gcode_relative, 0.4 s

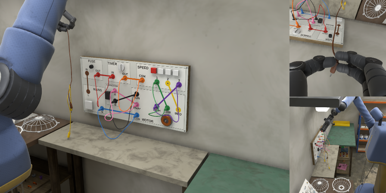R 745 194 1417, 58 1 -82, -11 99 -7, 0, tips 0 -15 158, 15 3 161, -15 7 160. Base. Camera -398 -933 1526, 83 48 -29, 50 -87 -1

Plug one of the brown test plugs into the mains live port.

G91 G1 X0.7 Y-0.4 Z12.3 A0.1 B-4.8 C0.3 S0.0
